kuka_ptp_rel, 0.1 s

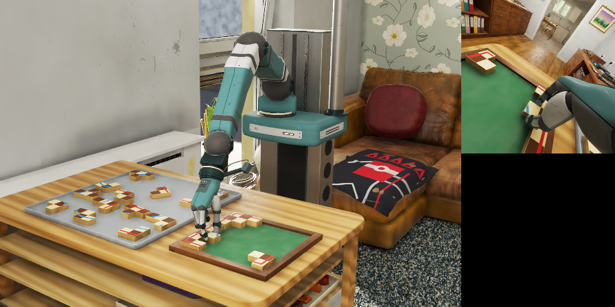R joints -16 57 80 5 19, 728 212 27, 0 20 -98, 100 1 0, 14, tips 17 27 125, 15 67 126, 7 44 64. Torso joints 561. Base. Camera 1786 1024 610, -79 -56 -27, -58 82 0

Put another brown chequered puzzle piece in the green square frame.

GRIP(17.5)
SET_thumb({thumb_x 0.0, thumb_y -2.3, thumb_z -0.1})
SET_index({index_x 0.0, index_y 2.3, index_z -0.2})
